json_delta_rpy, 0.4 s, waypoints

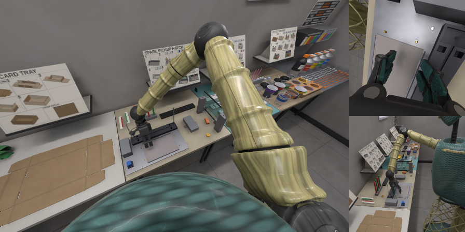R 551 88 58, -25 -6 -97, 94 23 -26, 60. Base. Head -11 48. Camera 127 -15 760, 65 -13 -75, -19 -98 0

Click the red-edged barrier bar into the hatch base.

{"arm": {"position": {"x": 11.3, "y": 9.0, "z": 55.4}, "rotation": {"roll": 0.8, "pitch": -0.6, "yaw": 4.0}}, "base": {"forward": -0.1, "left": 0.0, "turn_left": 0.0}}
